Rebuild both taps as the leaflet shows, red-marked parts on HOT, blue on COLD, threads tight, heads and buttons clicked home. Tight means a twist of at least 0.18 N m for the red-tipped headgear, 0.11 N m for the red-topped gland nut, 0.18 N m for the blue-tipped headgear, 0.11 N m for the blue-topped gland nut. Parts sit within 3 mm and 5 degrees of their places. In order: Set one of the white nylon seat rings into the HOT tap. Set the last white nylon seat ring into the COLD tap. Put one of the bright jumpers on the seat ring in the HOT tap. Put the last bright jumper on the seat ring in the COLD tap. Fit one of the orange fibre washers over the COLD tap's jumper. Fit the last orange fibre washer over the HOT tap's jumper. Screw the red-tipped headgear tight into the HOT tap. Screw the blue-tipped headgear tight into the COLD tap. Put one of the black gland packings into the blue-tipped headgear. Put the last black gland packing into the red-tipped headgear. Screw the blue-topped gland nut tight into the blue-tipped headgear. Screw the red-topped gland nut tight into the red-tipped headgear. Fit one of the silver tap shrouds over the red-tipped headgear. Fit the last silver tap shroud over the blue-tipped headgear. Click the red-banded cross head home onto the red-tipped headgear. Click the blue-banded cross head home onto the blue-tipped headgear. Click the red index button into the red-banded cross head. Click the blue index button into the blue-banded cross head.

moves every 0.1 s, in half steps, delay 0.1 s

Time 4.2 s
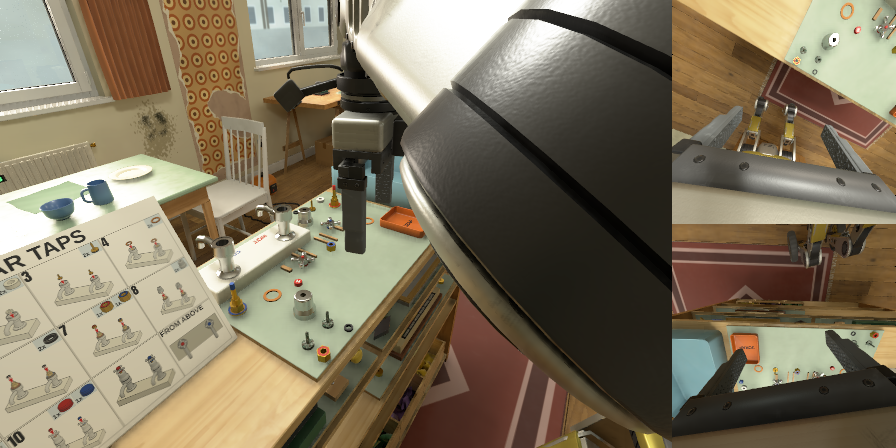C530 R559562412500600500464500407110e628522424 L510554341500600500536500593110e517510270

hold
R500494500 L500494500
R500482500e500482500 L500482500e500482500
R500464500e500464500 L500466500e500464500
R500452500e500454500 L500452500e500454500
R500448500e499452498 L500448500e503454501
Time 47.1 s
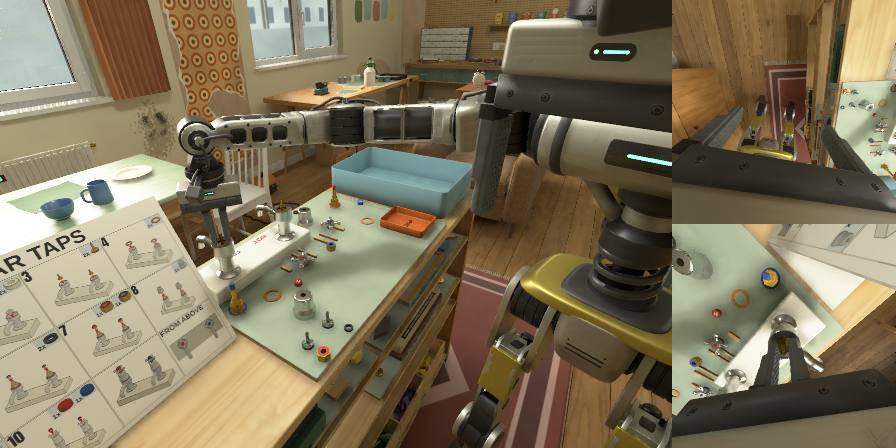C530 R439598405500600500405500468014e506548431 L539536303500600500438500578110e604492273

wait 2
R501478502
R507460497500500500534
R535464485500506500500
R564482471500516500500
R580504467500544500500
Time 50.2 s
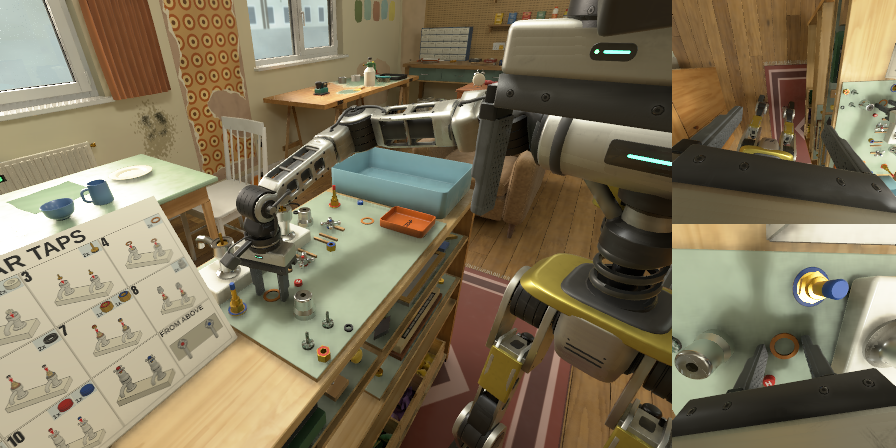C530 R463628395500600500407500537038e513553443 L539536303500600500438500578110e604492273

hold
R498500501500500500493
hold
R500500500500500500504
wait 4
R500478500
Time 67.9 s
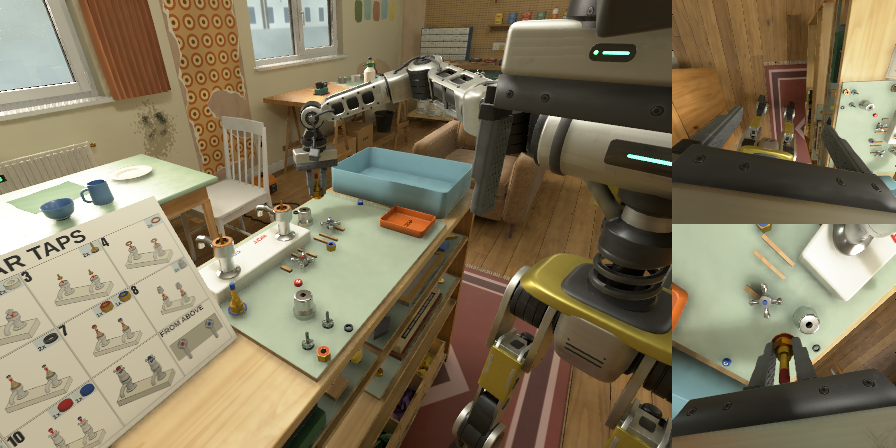C530 R483604473500600500405500469023e553532472 L539536303500600500438500578110e604492273

R455446423500480500500
R455448423500478500500
R456448425500478500500
R456450425500480500500
R457454427500480500500
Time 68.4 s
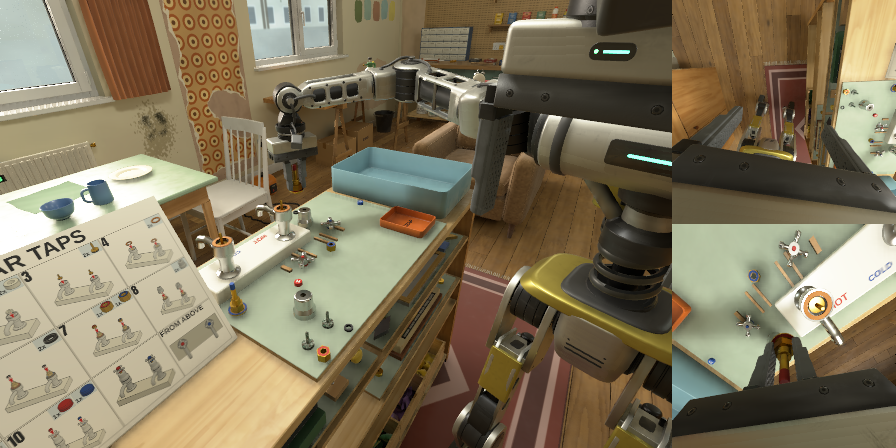C530 R471590452500600501413500451023e542533468 L539536303500600500438500578110e604492273

R464472435497482499500
R472492449498486501500
R484508474
R495514491500498500500
R500510500
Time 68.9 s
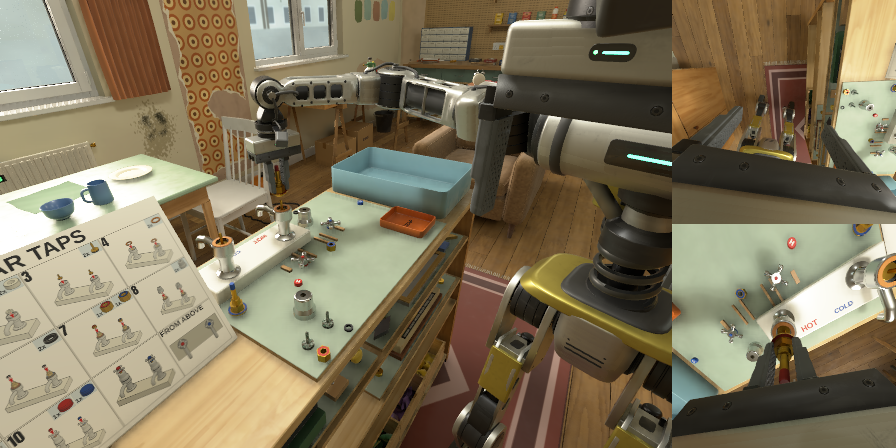C530 R465588441500600500418500442023e534536464 L539536302500600500438500578110e604492273

hold
hold
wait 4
R502510499
R503518497
R501520497
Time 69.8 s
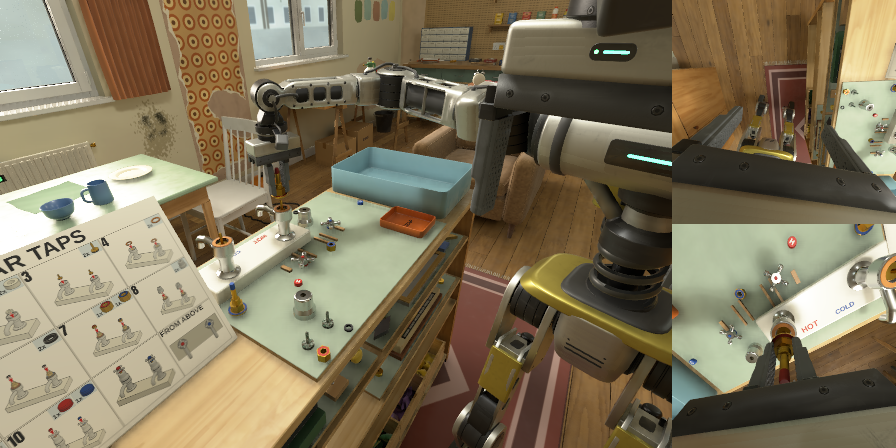C530 R466589441500600500418500442023e534536464 L539536303500600500438500578110e604492273

R500514500
R500508500
hold
hold
R500510500
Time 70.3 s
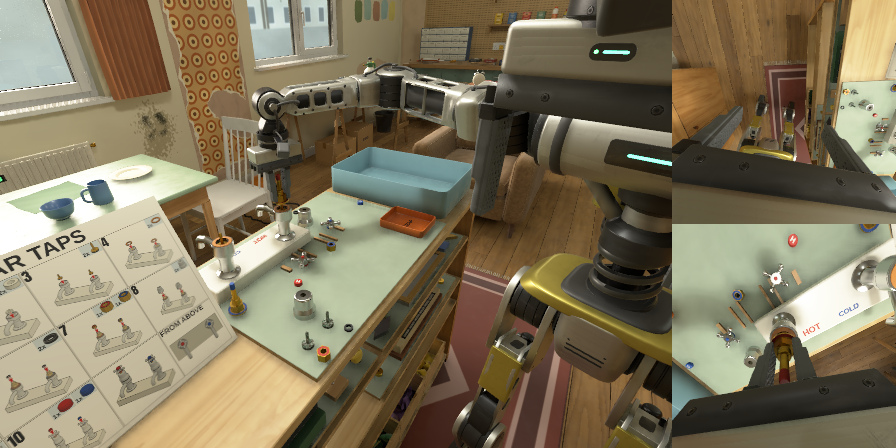C530 R466593441500600500418500442023e534536464 L539536303500600500438500578110e604492273

R499520503
R499520503
R499512503500508500500
R499504503500546500500
R498502501500588500500
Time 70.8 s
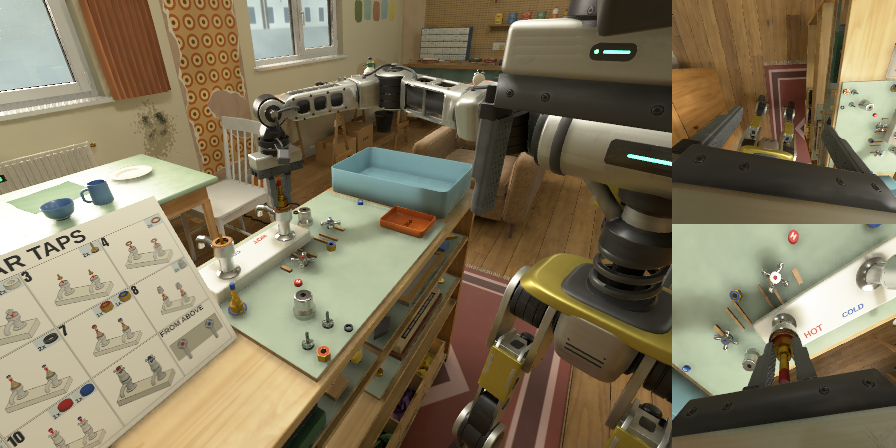C530 R466596441500600500415500447024e534536464 L539536302500600500438500578110e604492273

R499502503500610500500e501506502
R499502503500614500500
R501502502500612500500
R501502502500612500500
R501502502500612500500
